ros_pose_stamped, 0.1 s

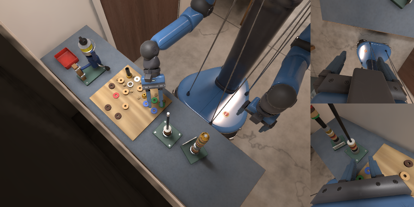R 546 -91 119, 48 57 -67, 76 -65 0, 38. L 338 240 126, 0 0 -100, 0 -100 0, 94. Base. Camera 759 162 892, -25 -30 -92, -70 72 -5
right_pose: {position: {x: 0.5460, y: -0.0913, z: 0.1192}, orientation: {x: -0.830, y: -0.383, z: -0.367, w: 0.172}}
right_gripper: {position: 0.0380}
left_pose: {position: {x: 0.3376, y: 0.2398, z: 0.1256}, orientation: {x: 1.000, y: 0.000, z: 0.000, w: 0.000}}
left_gripper: {position: 0.0940}
base: {forward: 0.0000, left: 0.0000, turn_left: 0.000}

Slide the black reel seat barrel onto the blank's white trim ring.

right_pose: {position: {x: 0.5368, y: -0.1435, z: 0.1199}, orientation: {x: -0.830, y: -0.383, z: -0.366, w: 0.172}}
left_pose: {position: {x: 0.3379, y: 0.2399, z: 0.1254}, orientation: {x: 1.000, y: 0.000, z: 0.000, w: 0.000}}
base: {forward: 0.0002, left: 0.0002, turn_left: 0.000}
